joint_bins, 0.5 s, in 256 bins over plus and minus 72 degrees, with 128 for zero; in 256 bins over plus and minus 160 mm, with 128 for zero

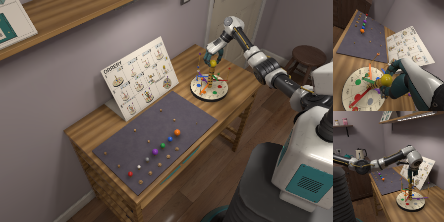R joints 59 47 47 62 -101 -70, 513 -555 995, 0 0 -100, 67 74 1, 33, tips 16 21 124, 23 70 125, 6 69 125, -9 40 61, -21 40 55. Torso joints 353. Base. Camera 185 590 1902, 32 -59 -75, -88 -48 0

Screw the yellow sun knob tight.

90 141 176 135 158 198 49 128 128 128 128 128 128 128 128 128 128 129 124 127 129 125 128 128 128 128
